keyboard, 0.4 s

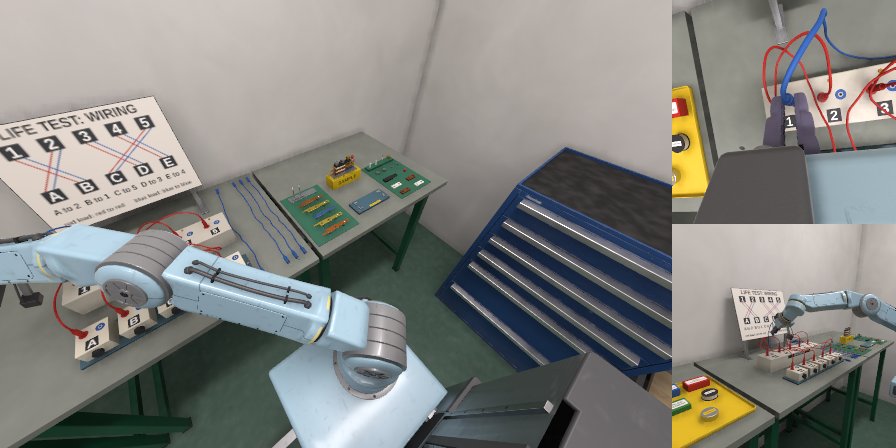R -699 457 308, -41 71 57, 81 0 59, 11. Base. Camera 1497, 0 74 67, 100 0 0

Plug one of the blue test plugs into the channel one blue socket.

> a1 f52 i1 x11
